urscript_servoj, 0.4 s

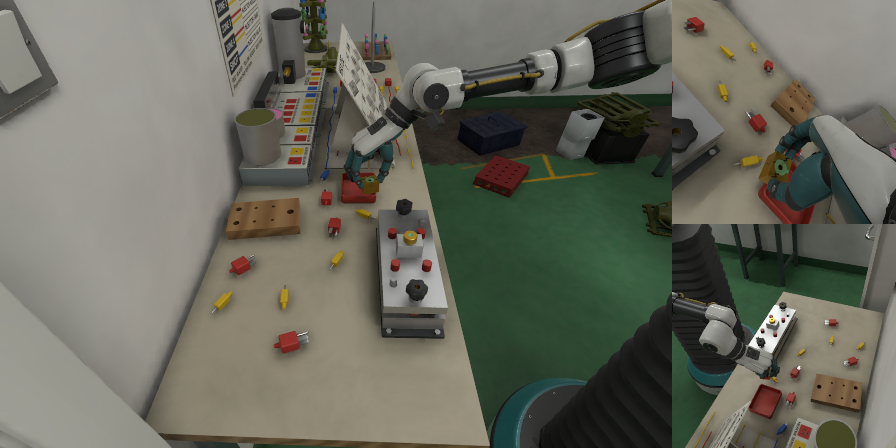R joints 6 50 69 59 -44 -15, 436 -590 85, 3 -1 -100, 100 -9 3, 30, tips 15 24 124, 24 69 125, 6 69 125, -10 42 56, -22 42 51. Torso joints 443. Base. Camera 699 23 550, -21 -71 -67, -95 31 -4
servoj([0.1101, 0.8647, 1.2006, 1.0356, -0.7762, -0.2697])
rq_move(174)
set_thumb([0.015, 0.024, 0.124])
set_index([0.024, 0.069, 0.125])
set_middle([0.006, 0.069, 0.125])
set_ring([-0.010, 0.042, 0.056])
set_little([-0.022, 0.042, 0.051])
set_torso([0.443])
set_base([0.000, 0.000, 0.0000])

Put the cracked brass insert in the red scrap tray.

servoj([0.0951, 0.8692, 1.2279, 1.0214, -0.7760, -0.2416])
rq_move(213)
set_thumb([0.017, 0.048, 0.117])
set_index([0.023, 0.057, 0.122])
set_middle([0.006, 0.058, 0.121])
set_ring([-0.010, 0.043, 0.056])
set_little([-0.021, 0.042, 0.051])
set_base([0.005, -0.058, -0.0137])
